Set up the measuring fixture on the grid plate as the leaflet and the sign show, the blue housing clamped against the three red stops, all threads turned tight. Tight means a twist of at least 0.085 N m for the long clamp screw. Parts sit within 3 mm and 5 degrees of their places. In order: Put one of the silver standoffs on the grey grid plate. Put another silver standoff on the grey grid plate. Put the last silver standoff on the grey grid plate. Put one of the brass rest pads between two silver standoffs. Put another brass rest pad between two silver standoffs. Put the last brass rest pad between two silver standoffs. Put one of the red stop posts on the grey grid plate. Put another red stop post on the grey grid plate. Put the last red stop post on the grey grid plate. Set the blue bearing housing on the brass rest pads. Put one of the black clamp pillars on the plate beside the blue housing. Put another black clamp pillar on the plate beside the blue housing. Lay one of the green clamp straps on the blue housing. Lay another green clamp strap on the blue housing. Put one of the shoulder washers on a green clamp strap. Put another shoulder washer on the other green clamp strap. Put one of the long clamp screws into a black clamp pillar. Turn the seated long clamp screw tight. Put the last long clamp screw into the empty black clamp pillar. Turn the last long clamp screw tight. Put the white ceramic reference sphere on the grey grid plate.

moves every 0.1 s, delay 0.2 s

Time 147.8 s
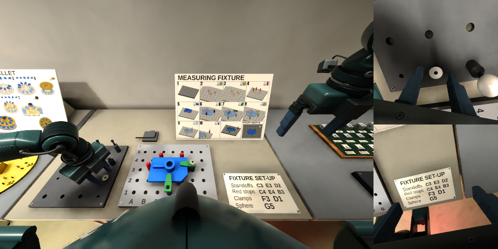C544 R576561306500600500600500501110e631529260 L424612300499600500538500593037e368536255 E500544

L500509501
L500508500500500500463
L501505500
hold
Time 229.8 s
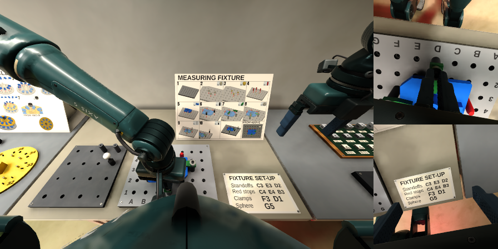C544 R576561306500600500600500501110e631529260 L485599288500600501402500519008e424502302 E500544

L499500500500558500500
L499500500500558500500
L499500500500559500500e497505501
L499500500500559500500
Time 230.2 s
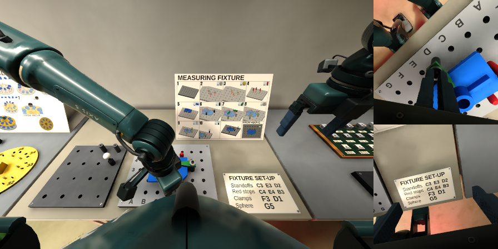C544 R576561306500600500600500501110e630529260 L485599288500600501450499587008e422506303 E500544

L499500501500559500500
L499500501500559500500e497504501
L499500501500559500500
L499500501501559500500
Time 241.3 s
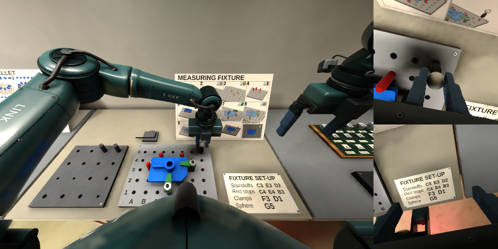C544 R576561306500600500600500501110e631529260 L515603328499600501600501501029e445525312 E500544

L500495500
L500487500
L500479500
L500476500
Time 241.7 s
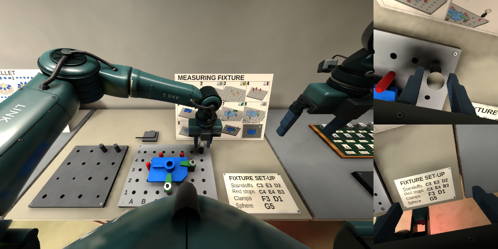C544 R576561306500600500600500501110e631529260 L515602328499600501600501500037e445525312 E500544

L494470498e491482496
L484463494e481475493
L471462490
L460470485
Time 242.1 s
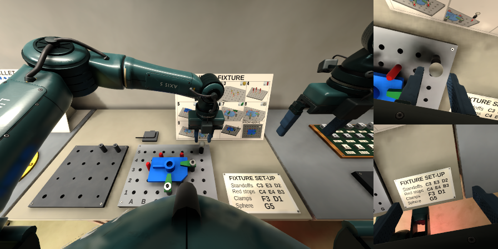C544 R576561306500600500600500501110e630529260 L514592328500600501600500501037e443520311 E500544

L452480483499500500523
L447488481
L446493481e447494480
L446497481e449497477
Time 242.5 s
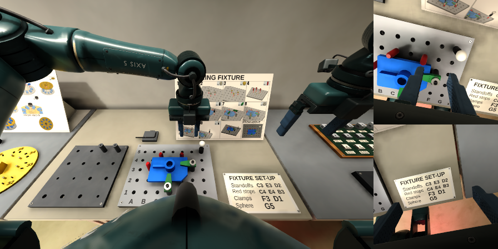C544 R576561306500600500600500501110e631529260 L499579322500600501600500501041e426511306 E500544

L446499481e449501473
L446501481
L446502480
L446502481500500501500
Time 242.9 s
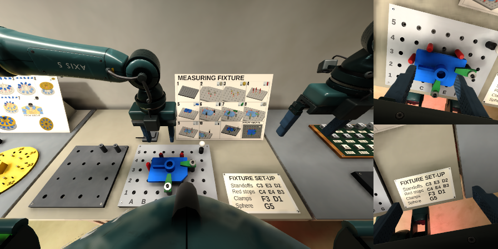C544 R576561306500600500600500501110e631529260 L476577314500600501600500501060e404510296 E500544

L447503481
L450505482e461517455
L458507485
L469509489
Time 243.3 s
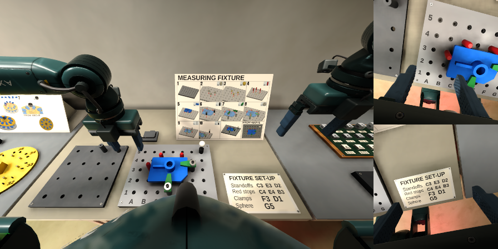C544 R576561306500600500600500501110e631529260 L454578306500600501600500501060e383516280 E500544

L482509494
L492505498
hold
hold
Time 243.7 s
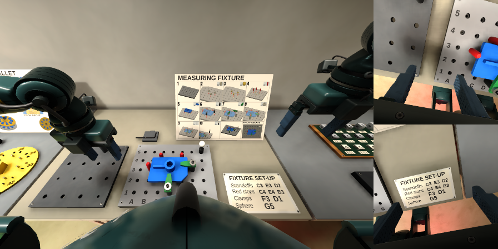C544 R576561306500600500600500501110e631529260 L440581301500600501600500501060e373523266 E500544

hold
hold
hold
hold
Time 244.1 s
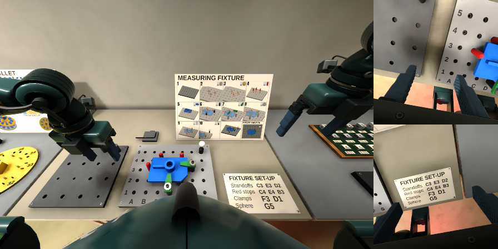C544 R576561306500600500600500501110e631529260 L439581301500600501600500501060e373523266 E500544

hold
hold
hold
hold
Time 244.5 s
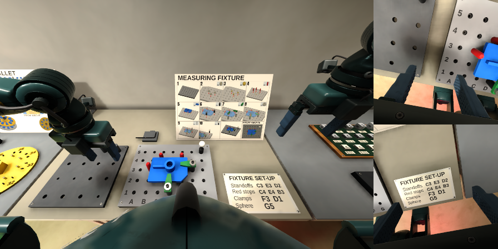C544 R576561306500600500600500501110e631529260 L439581301500600501600500501060e373523266 E500544

done
